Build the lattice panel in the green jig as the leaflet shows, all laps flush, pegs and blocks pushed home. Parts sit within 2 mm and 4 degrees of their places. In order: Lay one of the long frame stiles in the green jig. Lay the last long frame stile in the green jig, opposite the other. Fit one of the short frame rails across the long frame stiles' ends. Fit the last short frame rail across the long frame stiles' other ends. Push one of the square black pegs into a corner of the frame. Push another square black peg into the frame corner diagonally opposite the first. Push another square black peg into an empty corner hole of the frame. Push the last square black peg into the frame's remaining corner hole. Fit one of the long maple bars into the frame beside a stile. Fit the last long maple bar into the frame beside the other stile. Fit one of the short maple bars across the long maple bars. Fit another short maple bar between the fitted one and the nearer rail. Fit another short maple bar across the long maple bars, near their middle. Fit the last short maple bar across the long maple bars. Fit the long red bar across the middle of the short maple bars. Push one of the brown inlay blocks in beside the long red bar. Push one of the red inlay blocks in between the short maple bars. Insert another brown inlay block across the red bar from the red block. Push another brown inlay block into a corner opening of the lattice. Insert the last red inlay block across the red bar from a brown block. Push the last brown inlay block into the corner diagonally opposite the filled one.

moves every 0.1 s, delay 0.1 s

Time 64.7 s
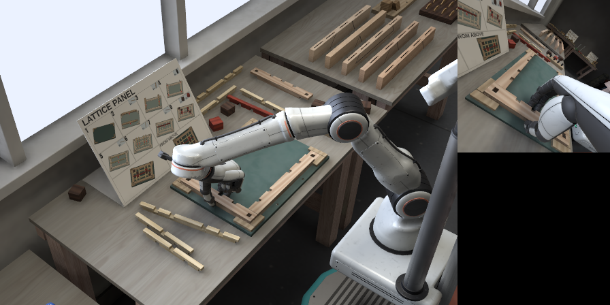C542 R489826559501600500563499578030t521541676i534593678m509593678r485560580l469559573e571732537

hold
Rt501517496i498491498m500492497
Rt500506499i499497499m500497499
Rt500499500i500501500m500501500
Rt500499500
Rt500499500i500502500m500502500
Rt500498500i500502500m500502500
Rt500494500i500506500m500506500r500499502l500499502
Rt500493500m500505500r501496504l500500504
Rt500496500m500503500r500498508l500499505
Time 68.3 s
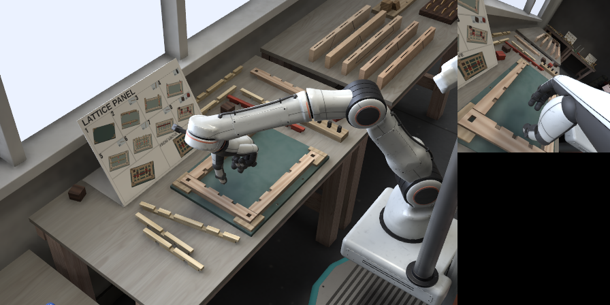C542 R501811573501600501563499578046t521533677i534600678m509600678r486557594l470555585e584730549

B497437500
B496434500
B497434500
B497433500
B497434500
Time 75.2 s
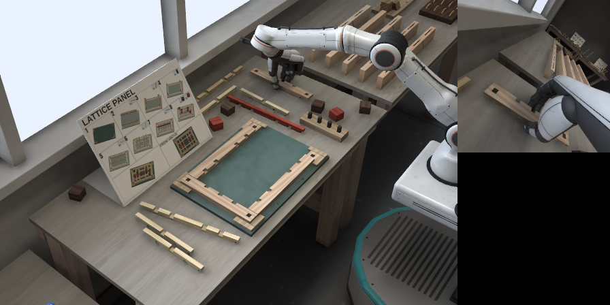C542 R548829713501600500565500576031t521540676i534592678m509592678r486557590l470556581e622749641

Rr500500496
Rr500501496l500501497
Rr500501496l500501497
hold
R501498500r499501496l500501497
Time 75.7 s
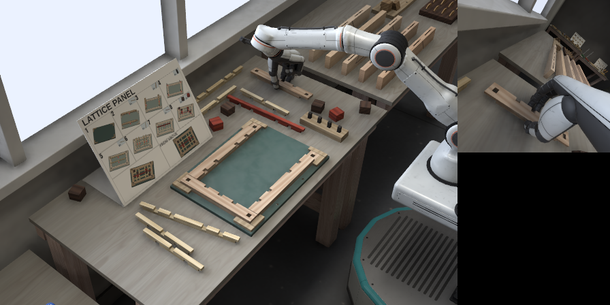C542 R548829713501600500565500576030t521541676i533592678m509592678r486558584l470558576e622749641

R501493500
R501485500r500501497l500501497
R501472499500499500500r500502498
R501464496499497500500
R501466492499492500500
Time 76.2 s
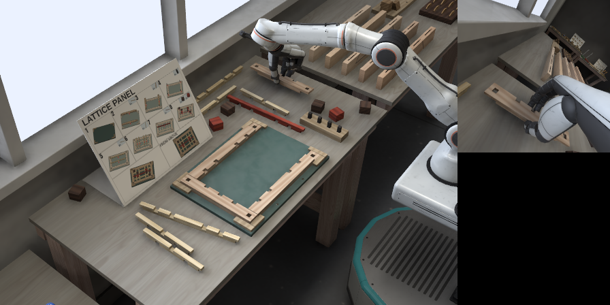C542 R547821713501600500564500577030t521541676i533592678m509592678r486559580l469559573e623748641

R501475487500487500500t501522494r499502499
R500484483500483500500
R500490481500480500500
R501496481500480500500
R501498481500480501500
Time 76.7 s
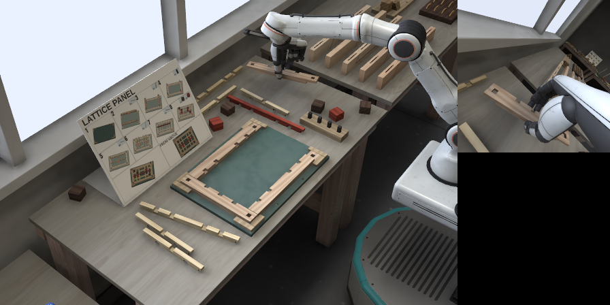C542 R547811705501600499539500592030t520540676i533592678m509592678r485561579l469559572e632736634

R500499480500479501500
R500499481500480500500
R501499481500480500500
R501498481499481501500
R501498480499480501500
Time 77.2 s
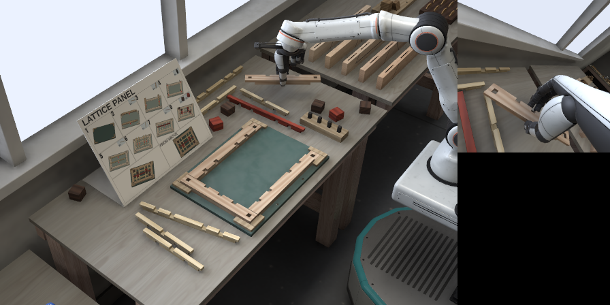C542 R547812694502600500502500600030t520540676i533592678m509592678r485561579l469559572e644725627

R500498481500480501500
R500498482500480501500
R501498482499480501500
R501498481499480501500
R501499481499480501500
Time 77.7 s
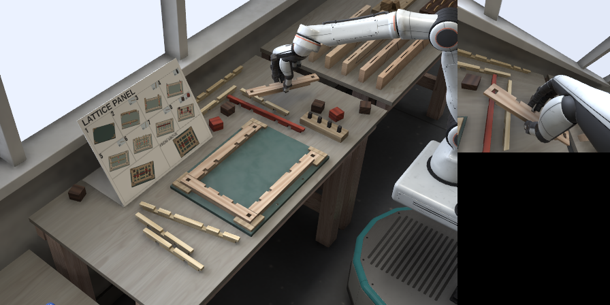C542 R546811684501600500464501593030t520540676i533592678m509592678r485561579l469559572e656719622

R501499481499480501500
R501498482499481500500
R500498482499480500500
R500498482499480501500
R501498482499479501500
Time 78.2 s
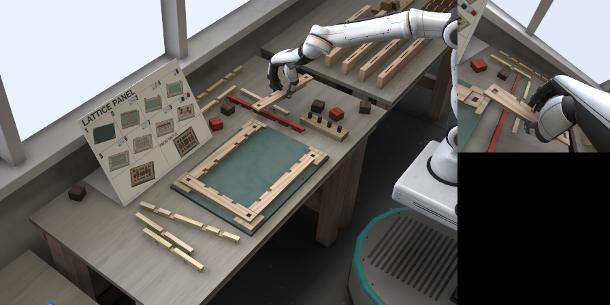C542 R546811674502600500432501573030t520540676i533592678m509592678r485561579l469559572e664716619

R501498481499480501500
R500499482499480501500
R500499482499480501500
R500499482498480500500
R500499481498480500500
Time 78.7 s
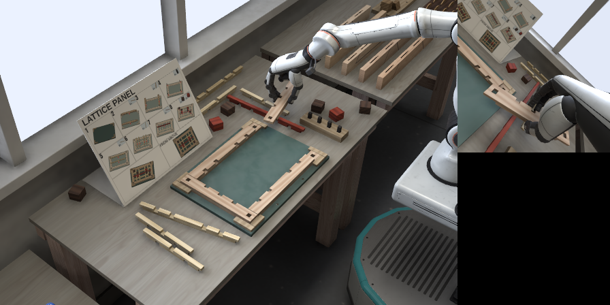C542 R546811663501600501409501542030t520540676i533592678m509592678r485561579l469559572e669715618

R500499482498480501500
R500499482498480501500
R500498482498480500500
R500498481498479500500
R500499481498479500500
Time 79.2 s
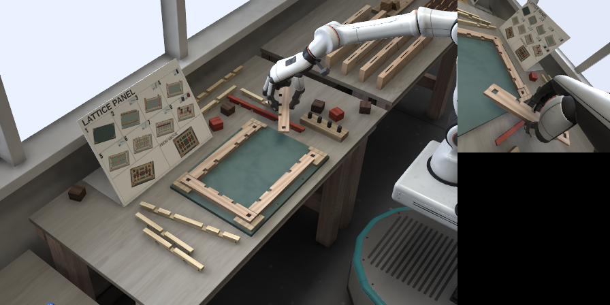C542 R545811653501600501400501505030t520540676i533592678m509592678r485561579l469559572e669715618

R499499481498480500500
R499499481498480500500
R500498481498480500500
R500499481498480500500
R499499481498479500500
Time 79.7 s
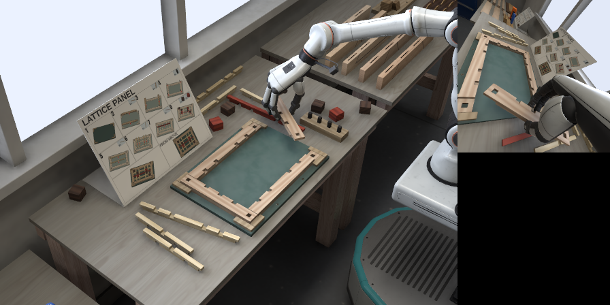C542 R545811643501600501406501467030t520540676i533592678m509592678r485561579l469559572e666716620

R499499482499480500500
R499499481499480500500
R500500481498480500500
R500503482498480499500
R500507485499484499500
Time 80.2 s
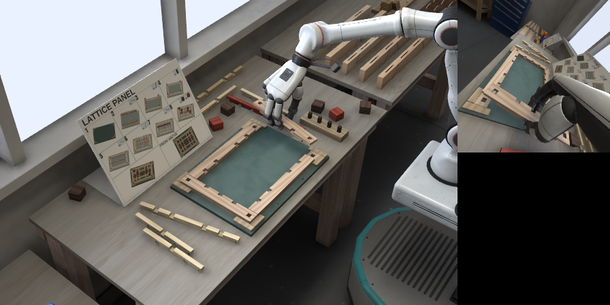C542 R544811633500600501425500434030t520540676i533592678m509592678r485561579l469559572e659718622

R500511488499487499500
R501512492498492500500t503522494m500490497
R501510496499496500500
R501505499
hold
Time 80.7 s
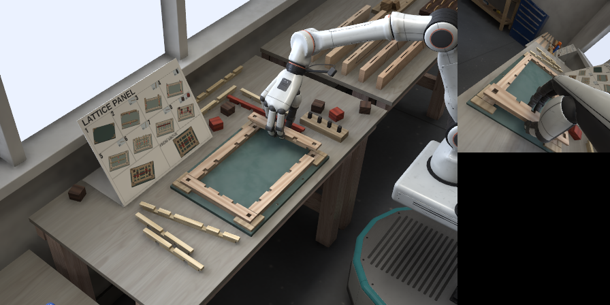C542 R543817628501600500437501422030t521540676i533592678m509592678r485561579l469559572e653721623

hold
hold
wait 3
R503500500499500501500
R503502500498501501500
R503504500499501501500
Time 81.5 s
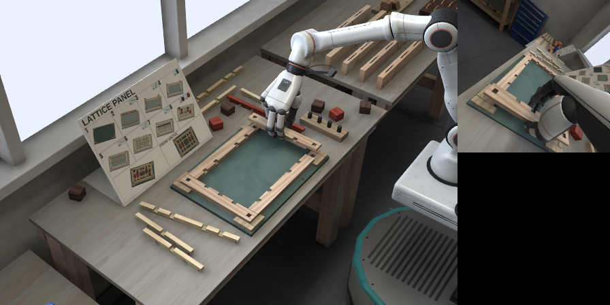C542 R544818628500600499437499422030t521540676i533592678m509592678r485561579l469559572e653721624

R502505500
R501505500
R501505500
R501504500
R501502500
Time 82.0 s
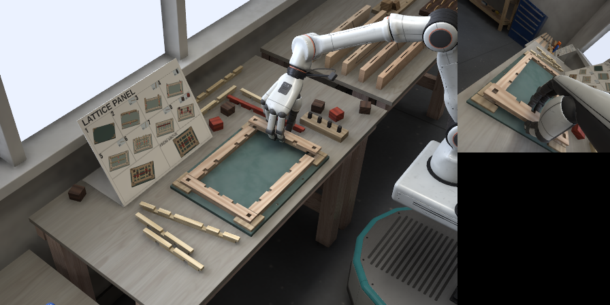C542 R544821628500600498437499423030t521540676i533592678m509592678r485561579l469559572e652721624

R501502500
R501502500
R501502499
R501501499
R501501499
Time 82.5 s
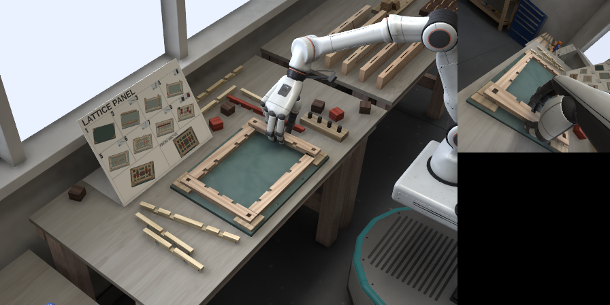C542 R544823628500600498437499423030t521540676i533592678m509592678r485561579l469559572e652721624

R500501499
R500502499
R501502500
R502502501
R502502501
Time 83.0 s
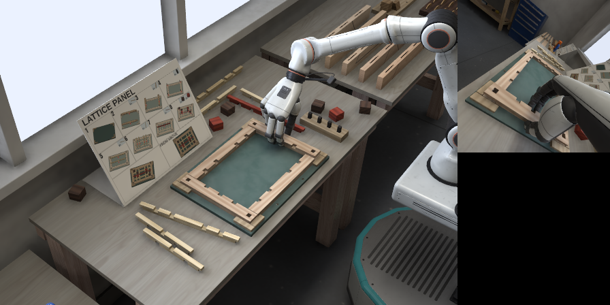C542 R543824627500600498437499423030t521540676i533592678m509592678r485561579l469559572e651722624

R502502501
R502502501
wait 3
Rt501511497i500494498m499494498
Rt500499500i500499500m500499500
Ri500501500m500501500
Rt500499500i499501500m500501500
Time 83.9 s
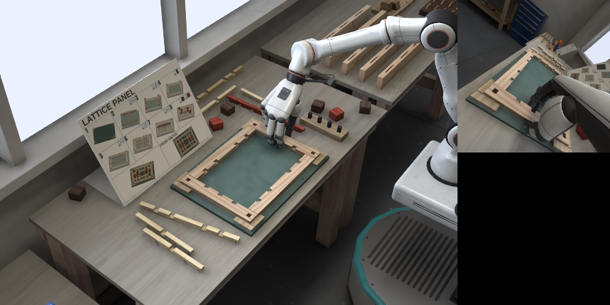C542 R543826627500600498437499423032t521540676i534593678m509593678r485561579l469559572e651722624

Rt500498500i500502500m500502500
R501499500t500497500i500502500m500502500
Rt500494500i500507499m500506499r500498505l501498504
R501499500i500505499l500498504
Rt501497500m500503500r500497509l501497508
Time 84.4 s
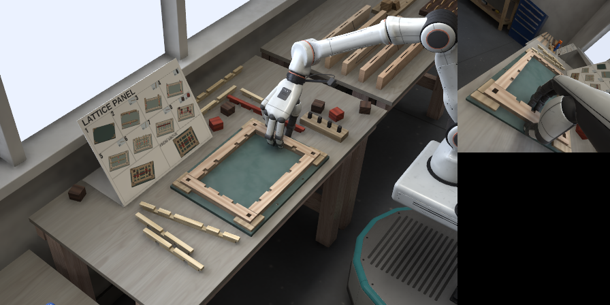C542 R544826627500600498437499423040t521536677i534597678m509597678r485561580l469559573e651722624

Rr500499506l500499505
Rr500500505l501500504
Rr500500503l501500502
Rr500500503l501500502
Rr500500503l500500502
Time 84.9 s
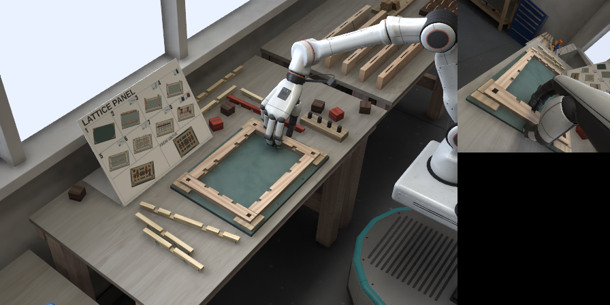C542 R544826627500600498437499423046t521533676i534600678m509600678r486558590l469556581e651722624

Rr500499502l500500502
R501497500r500499502
R501493500l501499501
R501486500
R502477500
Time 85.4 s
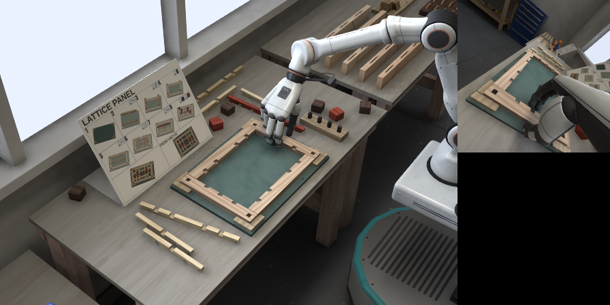C542 R543824627500600498437499423046t521533676i534600678m509600678r486557594l469555584e651722624

R502474501
R501474501
R501479500
R501486500
R501493500
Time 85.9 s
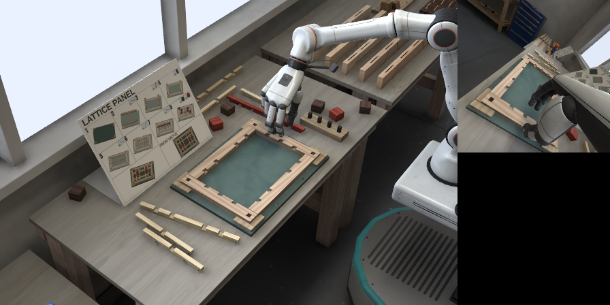C542 R544812627499600498437498423046t521533676i534600678m509600678r486557594l470555584e655720623

hold
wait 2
Rt500499500i500502501m500499499
Rt500489502i498514503m499487492
Rt500473503i495528503m498472470
Rt500459500i491538499m499464444
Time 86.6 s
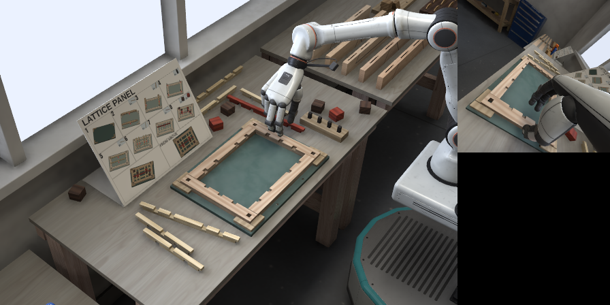C542 R544811627500600498437499423053t521526678i533610680m508592673r486557594l470555584e655720623

Rt501468498i493531496m501478443
Rt500478496i493519496m501494466
Ri496508497m501498488
Rm501499493
Ri499504499
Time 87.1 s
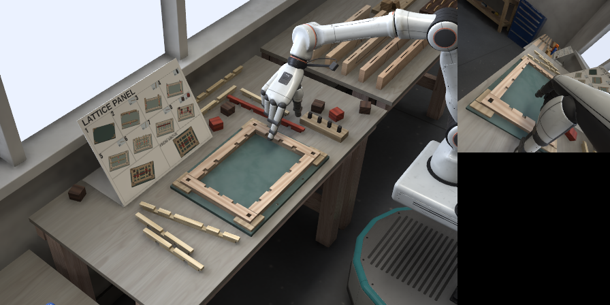C542 R544811627500600498437499423096t521485676i522644678m508562610r486557594l470555584e655720623

hold
hold
hold
R502499502t500507502i500491502
R503499503501500501500t500513501i500485502
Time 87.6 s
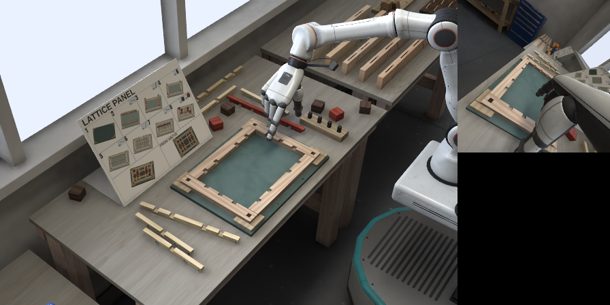C542 R544811627500600498437499423099t521485675i521648676m509562605r486557594l470555584e655720623

R504499503t500515501i500484501
R504498502501500501500t500511500i500488500
R504498503t500510500i500489500
R504499504501500501500t500512500i500488500
R505500505501500502500t500511500i500488500
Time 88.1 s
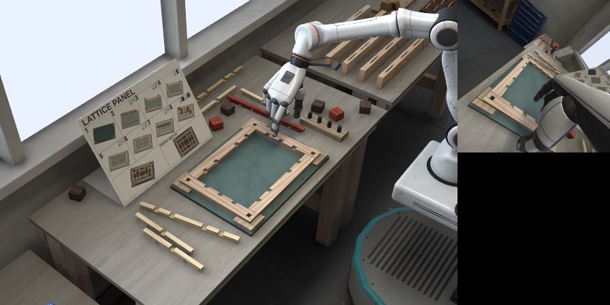C542 R545811629498600500437499423067t522504677i521625678m509562605r486557594l470555584e656719623

R506499506502500502500t500510500i500489496
R507498508502500503500t500509499i500488488
R508498508502500503500t500509495i502488480
R509500509502500503500t500509490i502489483
R508499508503500503500t501510484i502490491
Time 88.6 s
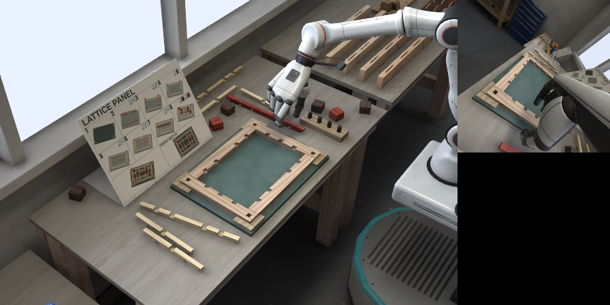C542 R548811633493600503437498423040t522521674i523603661m509562605r486557594l470555584e660718622

R509499509503500502500t500505490i501490498
R510499510503500503500t501505489i501495500
R511500511503500503500t501509493i500495500
R511499511503500503500t502511494i501496500
R510499512503500504500t501509498i500496500
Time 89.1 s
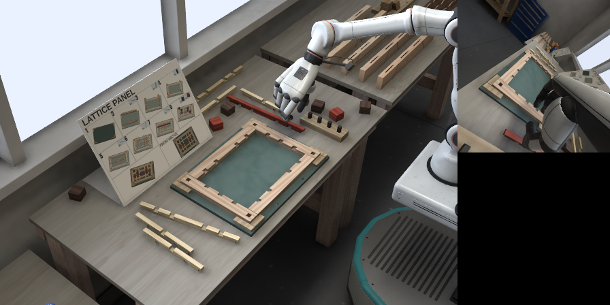C542 R552811639488599509437499423021t523534656i524592657m509562605r486557594l470555584e666716620

R511499512503500504500t501506499
R511499512504500504500t500502500
R512500512504500503500t500502500
R511501512504500503500t500502500
R510501511503500503500t500500499i500498499
